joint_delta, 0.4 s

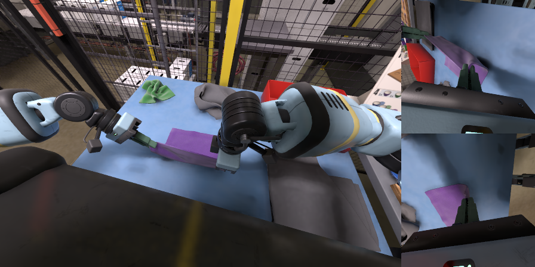R joints 111 17 -87 119 -97 93 11, 363 -7 119, 5 3 -100, -100 -1 -5, 3. L joints 76 83 -60 132 109 -52 -139, 363 231 119, 7 -67 -74, -6 73 -68, 3. Torso joints 407. Base. Head 14 54. Camera 184 18 502, 56 14 -81, 25 -97 0

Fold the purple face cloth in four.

R500501500501501501501497 L499502500499503502497499 B500500500
